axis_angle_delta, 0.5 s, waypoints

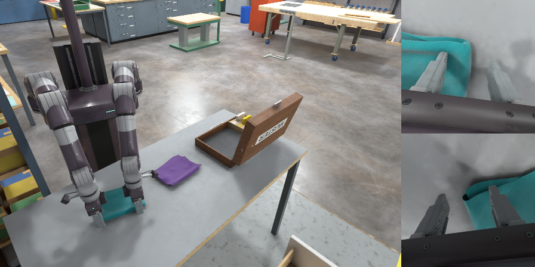R 553 -80 29, 4 6 -100, -100 4 -4, 63. L 554 73 27, 3 0 -100, 100 -5 3, 62. Base. Camera 1312 -10 893, -74 36 -57, 43 90 1

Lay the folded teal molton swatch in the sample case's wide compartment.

right position: 0.0 0.0 -1.0
left position: 0.0 0.0 -1.0
base: 0.0 0.0 0.0
